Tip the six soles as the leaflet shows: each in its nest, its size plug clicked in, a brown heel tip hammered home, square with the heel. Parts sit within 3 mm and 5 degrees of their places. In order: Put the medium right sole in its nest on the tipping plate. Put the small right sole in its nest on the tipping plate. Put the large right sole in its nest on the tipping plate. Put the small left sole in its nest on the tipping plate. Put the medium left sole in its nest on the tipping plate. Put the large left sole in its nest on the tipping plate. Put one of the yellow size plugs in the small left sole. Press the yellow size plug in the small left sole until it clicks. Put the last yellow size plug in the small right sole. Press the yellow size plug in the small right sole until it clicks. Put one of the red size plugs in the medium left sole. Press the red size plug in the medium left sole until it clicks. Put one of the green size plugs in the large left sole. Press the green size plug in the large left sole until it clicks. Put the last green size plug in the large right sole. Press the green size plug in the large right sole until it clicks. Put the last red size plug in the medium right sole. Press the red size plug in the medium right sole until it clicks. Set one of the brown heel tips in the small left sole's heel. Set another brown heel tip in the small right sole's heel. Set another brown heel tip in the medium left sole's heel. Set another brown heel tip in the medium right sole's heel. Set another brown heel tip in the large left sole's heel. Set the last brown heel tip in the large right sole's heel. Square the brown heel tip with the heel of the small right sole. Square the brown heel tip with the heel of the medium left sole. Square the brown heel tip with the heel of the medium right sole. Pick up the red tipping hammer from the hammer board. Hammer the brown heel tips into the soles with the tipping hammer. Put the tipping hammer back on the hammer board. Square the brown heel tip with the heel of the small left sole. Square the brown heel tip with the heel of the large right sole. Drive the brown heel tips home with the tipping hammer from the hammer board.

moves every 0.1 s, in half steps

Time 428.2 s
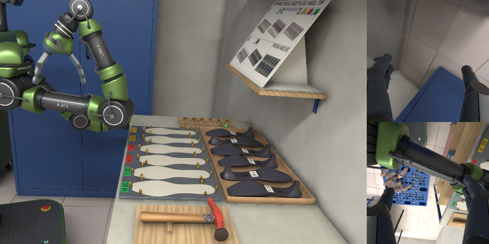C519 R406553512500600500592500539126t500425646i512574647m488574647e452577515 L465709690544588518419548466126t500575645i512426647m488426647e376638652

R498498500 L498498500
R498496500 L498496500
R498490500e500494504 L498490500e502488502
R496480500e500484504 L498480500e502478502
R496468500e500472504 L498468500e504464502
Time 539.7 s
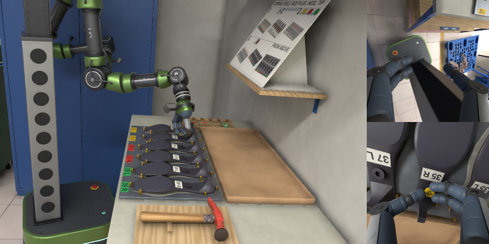C519 R511612557500600500457500590007t500488629i512511630m488513631e418565585 L412587655516591461496461408058t500539646i512463647m488463647e319553678

R500512500
R500512500
R498508499
R498504499
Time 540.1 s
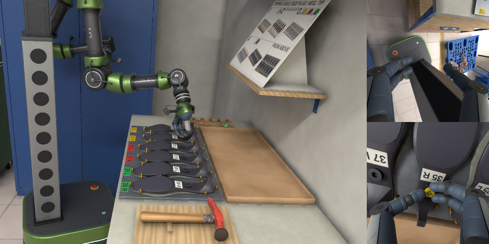C519 R511614557500600500457500590007t500488629i512511630m488513631e418565585 L412587655516591461496461408058t500539646i512463647m488463647e319553678

Rm500495497
hold
hold
Rt500502499i500499499m500498499
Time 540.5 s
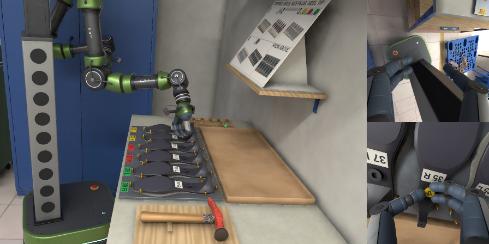C519 R511614557500600500457500590007t500488629i512511630m488512630e418565585 L412587655516591461496461408058t500539646i512463647m488463647e319553678

Rt500501500i500499500m500500501
Rt500498500i500502500m500502500
Rt500497500i500503500m500503500
Rt500496500i500504500m500504500
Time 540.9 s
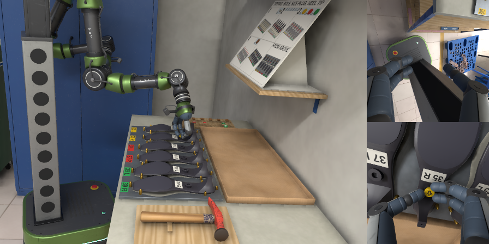C519 R511614557500600500457500590012t500485630i512513630m488515631e418565585 L412587655516591461496461408058t500539646i512463647m488463647e319553678

Rt500495500i500505500m500505500
Rm500502500
hold
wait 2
R498494499
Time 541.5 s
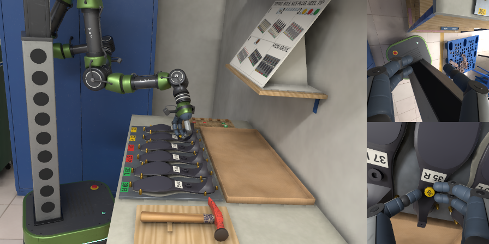C519 R511614557500600500457500590020t500481630i512518631m488518631e418565585 L412587655516591461496461408058t500539646i512463647m488463647e319553678

R498486499
R497482501
hold
hold
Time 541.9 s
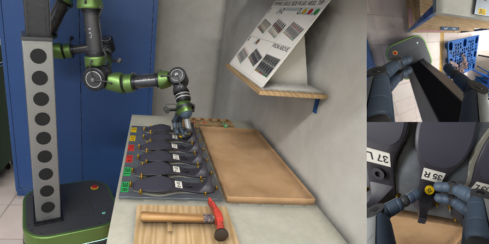C519 R511612557500600500457500590020t500481630i512518631m488518631e418565585 L412587655516591461496461408058t500539646i512463647m488463647e319553678

hold
R500498500
hold
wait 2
R489498513
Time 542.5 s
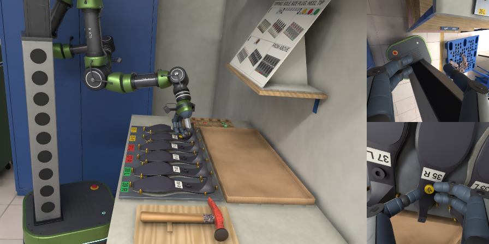C519 R511612557500600500457500590020t500481630i512518631m488518631e418565585 L412587655516591461496461408058t500539646i512463647m488463647e319553678

R480498524
R477504525
R485514518
R493520508
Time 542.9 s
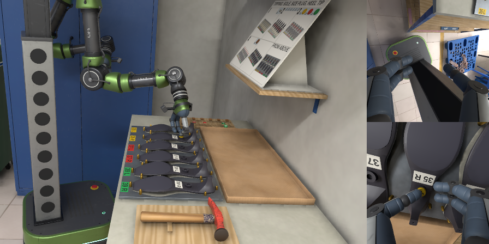C519 R508612560500600500457501590020t500481629i512518631m488518631e415565586 L412587655516591461496461408058t500539646i512463647m488463647e319553678

R497524503
R497522501502498501500
hold
hold
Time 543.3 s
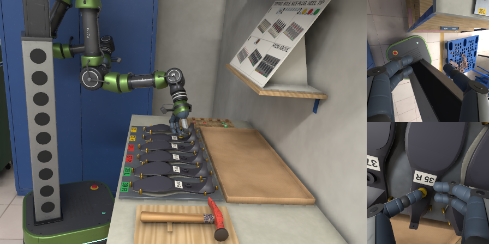C519 R508614560501600499456501590018t500482627i512518631m488518631e415565586 L411587655516591461496461408058t500539646i512463647m488463647e319553678

Rt500498503
Rt500497504
hold
Rt500497505
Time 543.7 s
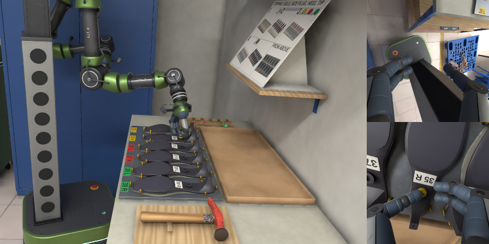C519 R508614560501600499456501590019t500482627i512518631m488518631e415565586 L411587655516591461496461408058t500539646i512463647m488463647e319553678

R499518504
Rt500496505
hold
hold
R498496506t500495505
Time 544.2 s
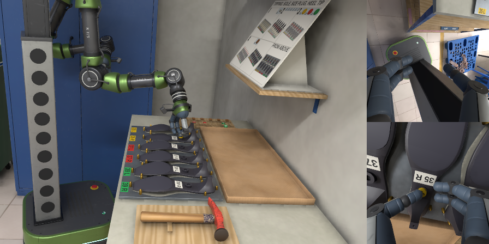C519 R508613560502600499456502590019t500482628i512518631m488518631e415565586 L411587655516591461496461408058t500539646i512463647m488463647e319553678

R499472508
R504450519506492502500t500495505
R511436532508484501500
R516446553513472499500t500501498
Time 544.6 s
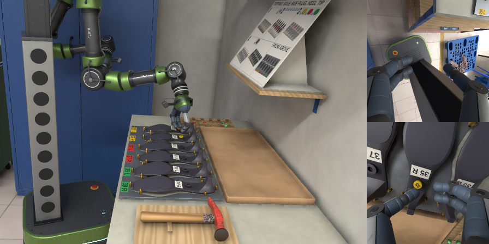C519 R509606564501600502452498588024t500477634i512518631m488518631e415565586 L412587655515591461496461408058t500539646i512463647m488463647e319554678

R522466571516464498500t500503496
R526484581519458496500
R529492586519458495500t500502498
R529496586521456495500
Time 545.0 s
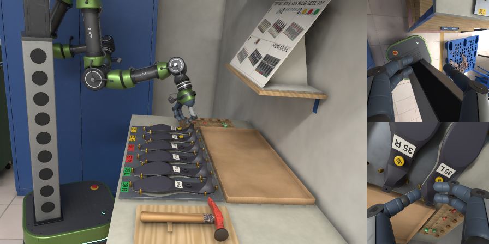C519 R513604577501599512434492574020t500480630i512518631m488518631e417565586 L412587655516591461496461408058t500539646i512463647m488463647e319553678

R529496586521456495500
R529498586521456495500
R527500586521456495500
R526502587521456495500
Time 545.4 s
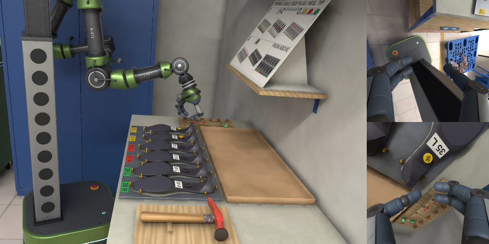C519 R518603591498597523417486555020t500481629i512518631m488518631e420565586 L412587655516591461496461408058t500539646i512463647m488463647e319553678

R528502588521456495500
R528502588521456495500
R529504586522456493500
R529510584521458495500
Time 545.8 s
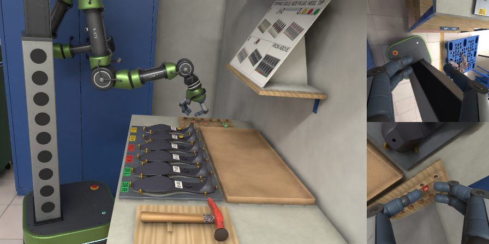C519 R523604605494594533406483531020t500481629i512518631m488518631e424564587 L412587655516591461496461408058t500539646i512463647m488463647e319553678

R527522579519460495500
R521536562515470495500
R510546540510480497500
R505538521
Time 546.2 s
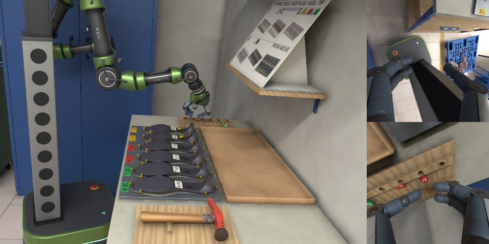C519 R526609614490592538403483515020t500481629i512518631m488518631e429564588 L412587655516591461496461408058t500539646i512463647m488463647e319553678

hold
R499508502
hold
hold
hold
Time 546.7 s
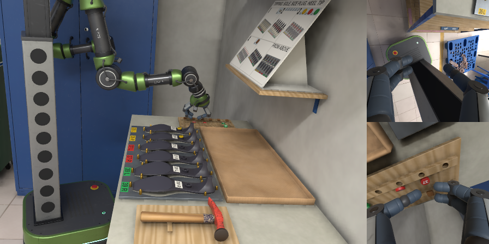C519 R526612616489592539402483513020t500481629i512518631m488518631e429564588 L412587655516591461496461408058t500539646i512463647m488463647e319553678

R499508497503504499500
R499516497503506499500
R499524497503506499500
R499526497
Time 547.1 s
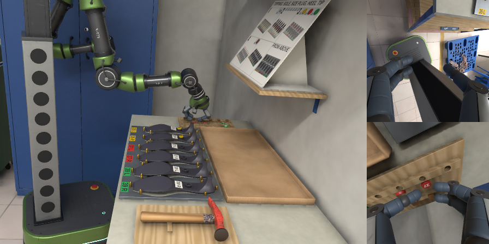C519 R526614615490591540403483515020t500481629i512518631m488518631e428564588 L412587655516591461496461408058t500539646i512463647m488463647e319553678

hold
R498510499
hold
hold
hold
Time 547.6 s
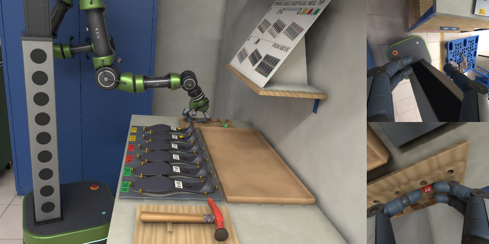C519 R526616615491591540403484516020t500481629i512518631m488518631e428564588 L412587655516591461496461408058t500539646i512463647m488463647e319553678

Rt500504500i500496500m500495499
Ri500495500
Rt500505500i500495500m500495500
Rt500504500i500495500m500495500
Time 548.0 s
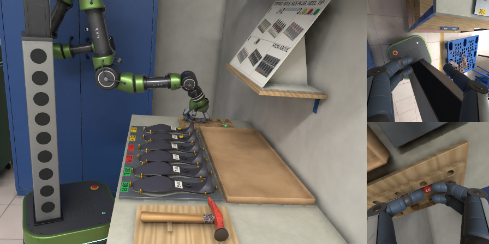C519 R526617615491591540403483516011t500485629i512514631m488513630e428564588 L412587655516591461496461408058t500539646i512463647m488463647e319553678

Rt500505500i500495500m500495500
Rt500499500i500500499m500495500
Ri500500499m500495500
Rm500495500
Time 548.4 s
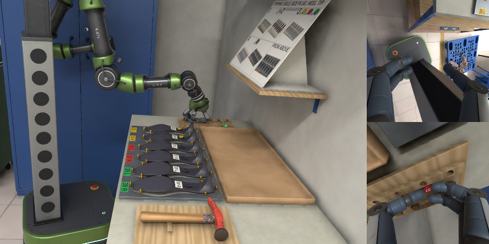C519 R526616615491591540403483516008t500485629i512514631m488507631e428564588 L412587655516591461496461408058t500539646i512463647m488463647e319553678

Rt500503499i500498499m500500499
Ri500497499m500501499
R498494499
R498474499
